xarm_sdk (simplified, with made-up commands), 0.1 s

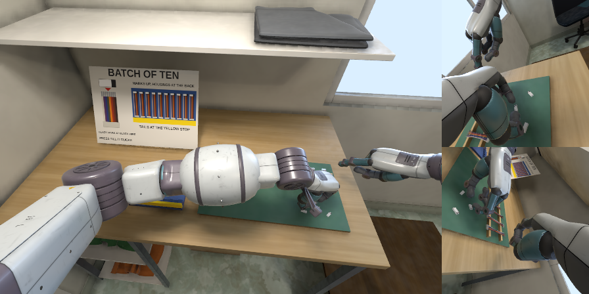R 616 -468 91, 41 -10 -91, 57 80 18, 0, tips 44 96 117, 40 136 149, 8 49 80. L 549 -294 23, 4 -6 -100, -40 91 -7, 10, tips 24 -37 134, 26 -79 135, 9 -55 93. Base. Head 0 46. Camera 203 1 631, 70 0 -72, 0 -100 0
right.set_servo_cartesian([616.2, -468.1, 90.9, 169.0, 22.7, 140.2])
right.set_gripper_position(0)
right.move_thumb(44.5, 95.8, 117.1)
right.move_index(40.5, 135.9, 149.4)
right.move_middle(7.7, 49.4, 80.4)
left.set_servo_cartesian([549.2, -293.8, 23.1, -175.8, 0.4, -156.4])
left.set_gripper_position(69)
left.move_thumb(24.0, -37.0, 133.5)
left.move_index(26.1, -79.4, 135.2)
left.move_middle(8.9, -54.7, 93.0)
base.move(0.0, 0.0, 0.0)
head.move(-0.1, 45.7)

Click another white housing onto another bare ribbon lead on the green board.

right.set_servo_cartesian([616.1, -468.4, 90.4, 169.0, 22.7, 140.2])
right.move_thumb(44.5, 96.3, 117.6)
right.move_index(40.4, 135.4, 150.0)
right.move_middle(7.7, 49.4, 80.3)
left.set_servo_cartesian([550.8, -295.6, 20.7, -175.8, 0.4, -157.1])
left.set_gripper_position(66)
left.move_index(26.1, -78.9, 135.0)
left.move_middle(8.8, -54.7, 92.7)
base.move(0.1, 0.0, 0.0)
